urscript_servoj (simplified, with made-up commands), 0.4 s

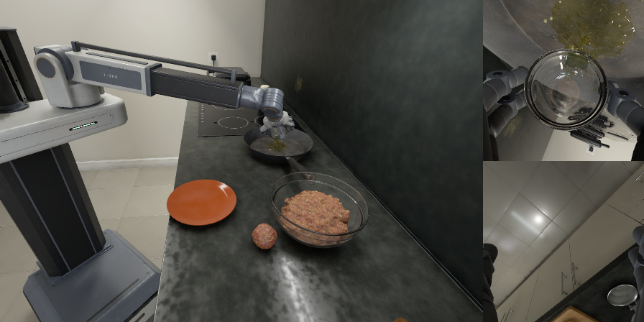R joints 16 111 158 0 -111 -106, 570 -319 288, 0 0 -100, 0 100 0, 126, tips 0 -75 146, 12 74 147, -12 74 147. L joints 28 83 253 -47 -77 25, 587 657 78, -22 69 -69, -75 -57 -34, 65, tips 0 44 145, 12 -40 147, -12 -36 147. Torso joints 715. Camera 999 -162 473, -50 69 -52, 80 60 3
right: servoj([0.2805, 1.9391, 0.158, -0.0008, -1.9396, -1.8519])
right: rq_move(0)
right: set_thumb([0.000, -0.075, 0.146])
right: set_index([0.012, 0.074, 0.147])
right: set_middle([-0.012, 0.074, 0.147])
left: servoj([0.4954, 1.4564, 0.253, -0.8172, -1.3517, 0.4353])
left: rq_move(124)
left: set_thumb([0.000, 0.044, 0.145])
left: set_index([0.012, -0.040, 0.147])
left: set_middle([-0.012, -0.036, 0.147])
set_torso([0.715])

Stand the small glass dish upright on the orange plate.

left: servoj([0.4459, 1.4280, 0.253, -0.9937, -1.3711, 0.4612])
left: rq_move(153)
left: set_thumb([0.000, 0.030, 0.144])
left: set_index([0.012, -0.027, 0.146])
left: set_middle([-0.012, -0.026, 0.146])
